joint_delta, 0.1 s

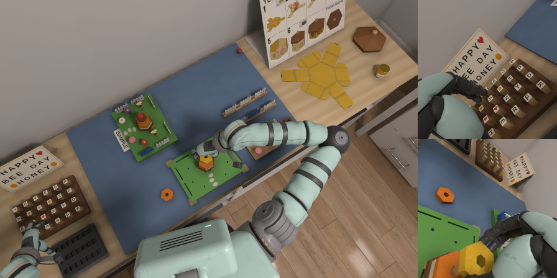R joints 47 89 -23 138 114 -68 22, 391 -196 136, 0 -1 -100, 51 86 0, 37, tips 13 14 104, 21 63 105, 6 64 105. L joints 44 130 -34 137 99 -44 63, 418 353 171, 0 0 -100, -100 0 0, 81, tips 13 10 103, 18 -89 104, 3 -89 105. Torso joints 165. Base. Camera 161 -66 1098, 27 -17 -95, -53 -85 0

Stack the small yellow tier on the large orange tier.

R498501501500502501498486t502515498i499493499m500494498 L501501499501500501500500 B500500500
